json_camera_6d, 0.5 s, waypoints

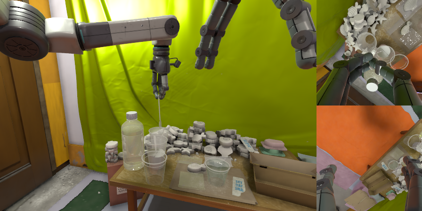R 119 -67 235, 1 98 22, -47 -19 86, 126, tips 0 -75 146, 12 74 147, -12 74 147. L 8 -40 646, -2 94 35, 40 33 -85, 0, tips 0 8 144, 12 -1 145, -12 -3 146. Camera 369, -2 -98 -22
{"right": {"position": [0.119, -0.067, 0.235], "rotation": [-0.880, 0.115, -0.460, -0.474, -0.186, 0.860], "gripper": 0.126, "thumb": [0.000, -0.075, 0.146], "index": [0.012, 0.074, 0.147], "middle": [-0.012, 0.074, 0.147]}, "left": {"position": [0.008, -0.040, 0.646], "rotation": [0.915, -0.128, 0.383, 0.404, 0.329, -0.854], "gripper": 0.000, "thumb": [0.000, 0.008, 0.144], "index": [0.012, -0.001, 0.145], "middle": [-0.012, -0.003, 0.146]}}

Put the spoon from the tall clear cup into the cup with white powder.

{"right": {"position": [0.119, -0.067, 0.235], "rotation": [-0.880, 0.116, -0.460, -0.474, -0.186, 0.861], "gripper": 0.126, "thumb": [0.000, -0.075, 0.146], "index": [0.012, 0.074, 0.147], "middle": [-0.012, 0.074, 0.147]}, "left": {"position": [0.035, -0.025, 0.599], "rotation": [0.815, 0.015, 0.580, 0.500, 0.487, -0.716], "gripper": 0.000, "thumb": [0.000, 0.002, 0.141], "index": [0.012, 0.002, 0.143], "middle": [-0.012, 0.003, 0.144]}}
